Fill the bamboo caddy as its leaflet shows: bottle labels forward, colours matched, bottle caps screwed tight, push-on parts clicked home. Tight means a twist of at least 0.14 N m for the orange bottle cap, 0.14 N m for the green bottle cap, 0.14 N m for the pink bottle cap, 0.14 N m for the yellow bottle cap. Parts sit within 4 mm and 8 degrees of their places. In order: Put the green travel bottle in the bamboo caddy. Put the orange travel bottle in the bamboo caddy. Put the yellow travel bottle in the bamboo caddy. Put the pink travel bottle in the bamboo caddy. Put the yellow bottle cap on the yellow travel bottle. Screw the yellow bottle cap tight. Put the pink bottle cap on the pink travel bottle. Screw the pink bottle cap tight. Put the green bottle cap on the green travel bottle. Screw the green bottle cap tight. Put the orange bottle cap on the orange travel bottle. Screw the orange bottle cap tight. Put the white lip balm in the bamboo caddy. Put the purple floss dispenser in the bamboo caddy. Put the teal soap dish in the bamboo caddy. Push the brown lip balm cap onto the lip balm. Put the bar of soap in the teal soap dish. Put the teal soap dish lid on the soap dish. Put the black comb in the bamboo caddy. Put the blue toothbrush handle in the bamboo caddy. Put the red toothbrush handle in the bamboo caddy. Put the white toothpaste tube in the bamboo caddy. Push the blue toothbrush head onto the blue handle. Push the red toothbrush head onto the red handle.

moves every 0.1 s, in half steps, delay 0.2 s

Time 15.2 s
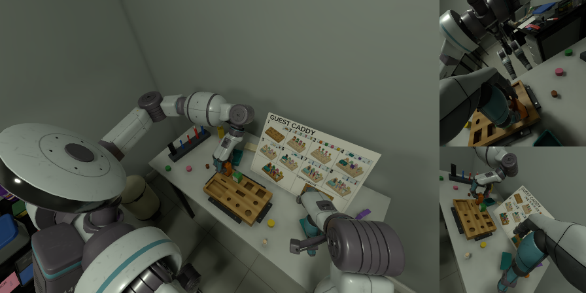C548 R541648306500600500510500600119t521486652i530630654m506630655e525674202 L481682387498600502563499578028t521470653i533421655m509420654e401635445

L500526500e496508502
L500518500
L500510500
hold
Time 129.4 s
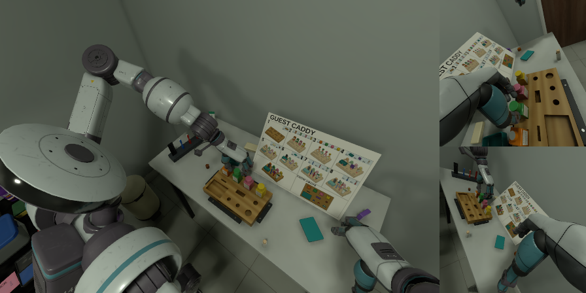C548 R557641280500600500510500600119t521486652i530630654m506630655e519672194 L493679378499600499401499517036t521471653i534413655m509414654e379575436

L502498501501438498500e521572533
L500500500500422500500e545560515
L501502498502408501500
L502500497503402502500e593478454
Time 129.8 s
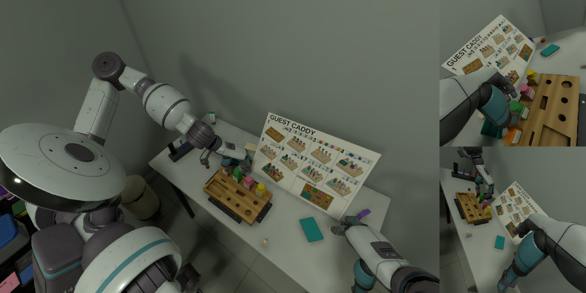C548 R556641281500600500510500600119t521486652i530630654m506630655e519672194 L493679379499600498404499472036t521471653i534413655m509414654e383587441

L501500496504398501500
L501498498504398501500e607506451
L502500501503398502500e604540466
L500502500502398504500
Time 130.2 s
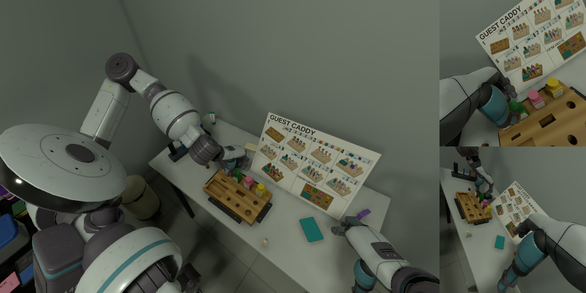C548 R557641280500600500510500600119t521486652i530630654m506630655e519672194 L494679378501600499445500416036t521471653i534413655m509414654e401585433

L500502500502398504500e591518450
L499500497502398504500
L499500497501398506500e567496446
L501500498499396504500e555478443
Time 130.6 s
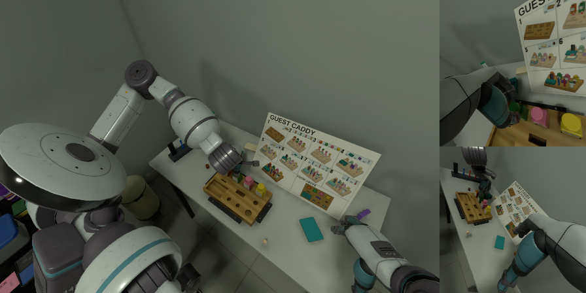C548 R557641281500600500510500600119t521486652i530630654m506630655e519672194 L494679379502600499505499400036t521471653i534413655m509414654e414590427

L501498498499414504500e539436427
L499498497499442504500e524402410
L499496497501464503500e514394403
L499496497499474502500e511414411
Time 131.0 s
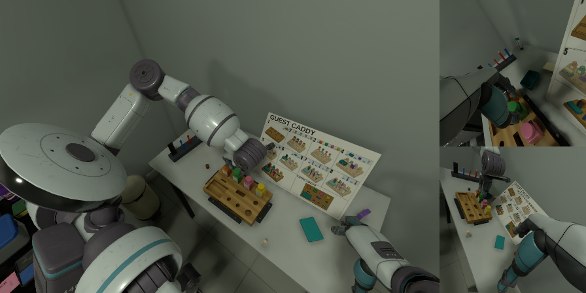C548 R557641281500600500510500600119t521486652i530630654m506630655e519672194 L494679379500600500567500426036t521471653i534413655m509414654e426580412

L500498500499482502500e508446438
hold
L501500503500498500500
hold
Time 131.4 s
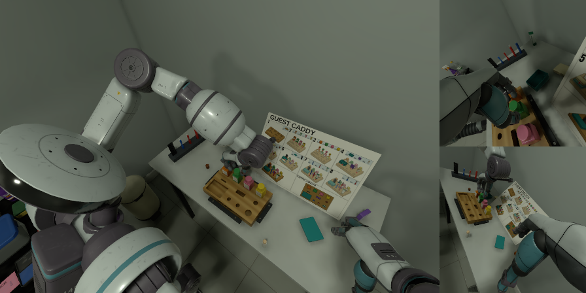C548 R556641280500600500510500600119t521486652i530630654m506630655e519672194 L494678378500600500577500436036t521471653i534413655m509414654e427568399

Li500501500
L499504497t500497500i500505500m500503500
L498510496t500493500i500508500m500507500e504496491
L498512499500498500500t500490500m500510500e505496489
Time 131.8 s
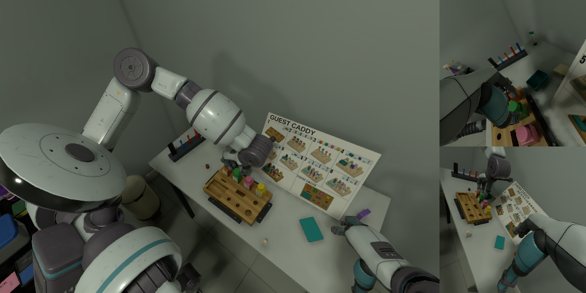C548 R556641281500600500510500600119t521486652i530630654m506630655e519672194 L494679379500600500577500436035t521470653i534415655m509414654e427567399

L498508499t500491500i500506499m500505500e504496491
Lt500501500i500505500m500505500
Lt501498499i500502499m500501499
L499502502500514500500t501492497i499504498m500504498e497510515
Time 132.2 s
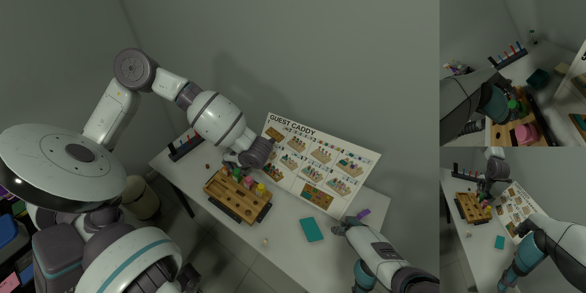C548 R556641281500600500510500600119t521486652i530630654m506630655e519672194 L493680378500600500577500437021t521464654i534422655m509422655e428567397

L500502500500532500500t501489497e490526541
L498502499499558502500e481554576
L497502501500584500500t500490498i499505499m500504499e469572597
L499502502501598498500t500489497i499506499m500505498e456560591
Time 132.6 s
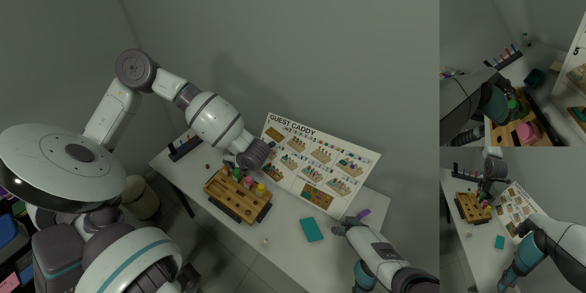C548 R557641280500600500510500600119t521486652i530630654m506630655e519672194 L493681378499600500562500421019t522462652i534422654m509422654e426572405

L500500500501602498500t500488497i499507499e448556586
L499502497501602498500e440566590
L498502499501602498500t500487497i499507498m500506498e428564591
L497502501498604499500
